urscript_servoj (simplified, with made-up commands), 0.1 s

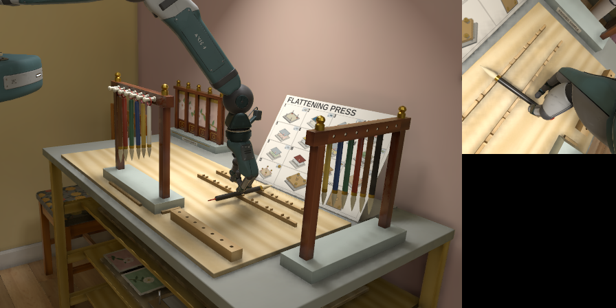R joints -11 71 72 34 69, 639 146 67, -26 52 -81, 45 -68 -58, 9, tips 15 29 124, 15 64 125, 6 43 74. Torso joints 782. Base. Camera 546 -947 462, 6 96 -28, 100 -5 5
servoj([-0.1850, 1.2399, 1.2490, 0.5876, 1.2093])
rq_move(231)
set_thumb([0.015, 0.029, 0.124])
set_index([0.015, 0.064, 0.125])
set_middle([0.006, 0.043, 0.074])
set_torso([0.782])
set_base([0.000, 0.000, 0.0000])

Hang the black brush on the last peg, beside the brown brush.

servoj([-0.1847, 1.2572, 1.2362, 0.5811, 1.2162])
set_index([0.016, 0.063, 0.125])
set_base([0.000, 0.000, -0.0005])
